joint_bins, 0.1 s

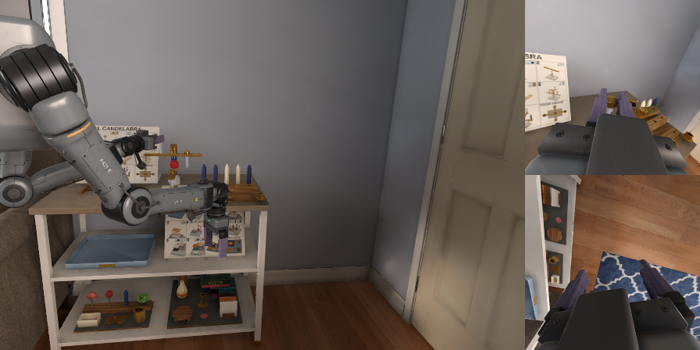R joints 25 -10 -21 60 -2 -86 25, 533 -33 669, 0 0 -100, 0 -100 0, 94. L joints -15 0 -5 128 40 -15 -16, 487 382 1003, 83 55 5, 55 -84 -1, 22. Torso joints 379. Base. Camera -19 -1025 1225, 58 78 -24, 81 -59 5

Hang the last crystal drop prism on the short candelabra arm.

128 128 128 128 128 128 128 255 128 128 128 127 128 129 129 31 128 128 128 128
